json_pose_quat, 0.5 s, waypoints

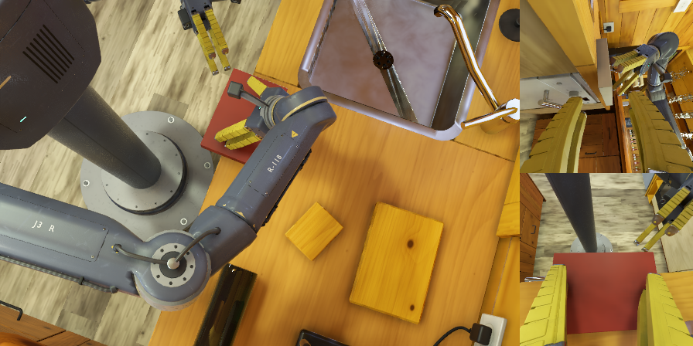R 339 206 37, -58 -7 -81, -12 99 -1, 110. L 229 283 13, 84 -54 0, 0 0 100, 71. Camera 545 -32 1002, -9 16 -98, 81 58 2
{"right": {"position": [0.339, 0.206, 0.037], "rotation": [0.306, 0.057, -0.950, 0.021], "gripper": 0.110}, "left": {"position": [0.229, 0.283, 0.013], "rotation": [0.620, 0.620, 0.339, 0.341], "gripper": 0.071}}

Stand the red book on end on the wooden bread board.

{"right": {"position": [0.339, 0.182, 0.025], "rotation": [0.301, 0.202, -0.930, 0.062]}, "left": {"position": [0.230, 0.283, 0.013], "gripper": 0.070}}
